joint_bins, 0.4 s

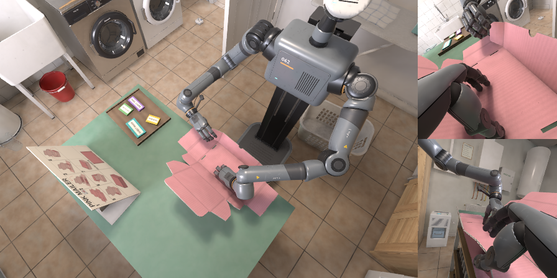R joints -11 30 8 105 104 -80 -52, 409 -216 67, -11 67 -73, 56 65 52, 47, tips 17 14 124, 26 78 125, 6 75 125, -15 75 121. L joints 52 28 -61 74 96 -63 -53, 529 -21 20, -16 -2 -99, 10 99 -3, 80, tips 17 1 124, 28 -95 125, 6 -96 125, -17 -95 121. Torso joints 756. Base. Camera 834 99 1124, -33 -26 -91, -61 79 -1

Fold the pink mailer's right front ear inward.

149 128 106 139 105 136 124 77 129 137 126 128 122 126 128 125 127 128 125 128 128 128 128 129 128 128 128 173 128 128 128 128 128 128 128 128 128 128 128 128 128 128 128 128
